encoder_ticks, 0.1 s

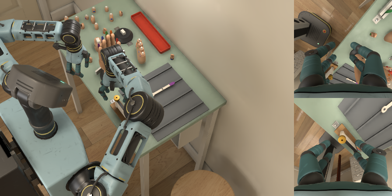R joints 112 -18 -112 72 124 -75 124, 368 144 895, -6 -7 -100, 71 -70 0, 58, tips 19 -37 131, 19 37 131, -19 37 131, -19 -37 131. L joints 105 96 -104 137 90 -92 -104, 321 336 895, 0 0 -100, 82 57 0, 35, tips 19 25 131, 19 -26 131, -19 -26 131, -19 26 131. Torso joints 626. Base. Camera -35 -615 2227, 31 43 -85, 80 -59 -1
3327,1844,770,2869,3457,1191,3460,58,19,-37,131,19,37,131,-19,37,131,-19,-37,131,3247,3142,861,3603,3068,1004,862,35,19,25,131,19,-26,131,-19,-26,131,-19,26,131,626,0,0,2048

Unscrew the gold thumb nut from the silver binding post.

3330,1848,772,2878,3457,1192,3463,58,19,-38,131,19,37,131,-19,37,131,-19,-37,131,3247,3142,861,3603,3068,1004,862,35,19,26,131,19,-26,131,-19,-26,131,-19,26,131,626,0,0,2048
